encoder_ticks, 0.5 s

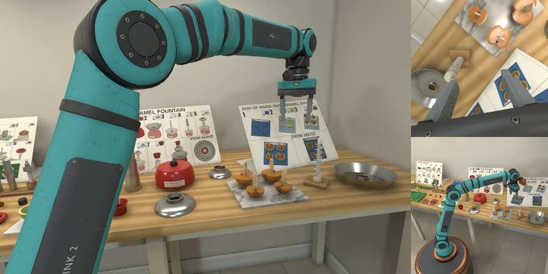R joints 22 19 70 0 91 -22, 788 -293 234, -1 1 -100, 0 100 1, 66. Base. Camera 34 -339 337, 87 44 -21, 44 -89 -6
2298,2261,2849,2050,3085,1798,66,0,0,2048

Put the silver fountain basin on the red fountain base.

2349,2394,2701,2049,3097,1747,66,0,0,2048
